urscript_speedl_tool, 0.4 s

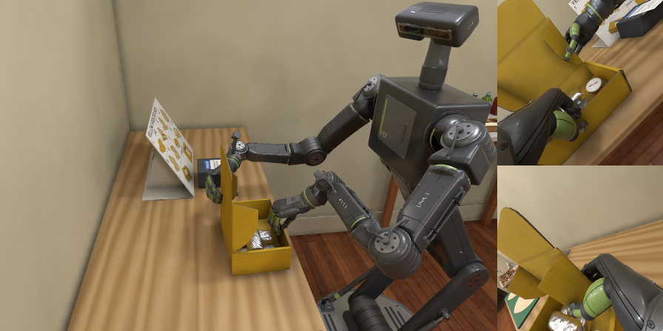R -64 621 975, 32 30 -90, -95 4 -32, 35, tips 14 9 124, 21 58 126, 4 60 125, -12 60 121, -27 63 109. L 111 708 927, -18 98 3, 98 18 -7, 0, tips 16 -38 124, 21 -52 126, 5 -50 123, -12 -47 121, -28 -49 109. Base. Camera 1565, 1 47 88, 100 -2 0

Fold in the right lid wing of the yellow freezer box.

speedl(in_tool([0.004, 0.013, 0.009, 0.00, 0.00, 0.00]), a=5) # right
rq_move(185) # right
set_thumb([0.000, 0.016, 0.000]) # right
set_index([0.000, -0.001, -0.003]) # right
set_middle([0.000, -0.002, -0.002]) # right
set_ring([0.000, -0.018, 0.000]) # right
set_little([0.000, -0.021, 0.000]) # right
speedl(in_tool([0.000, 0.000, 0.000, 0.00, 0.00, 0.00]), a=5) # left
rq_move(255) # left
set_thumb([0.000, 0.000, 0.000]) # left
set_index([0.000, 0.000, 0.000]) # left
set_middle([0.000, 0.000, 0.000]) # left
set_ring([0.000, 0.000, 0.000]) # left
set_little([0.000, 0.000, 0.000]) # left
set_base([0.000, 0.000, 0.000])
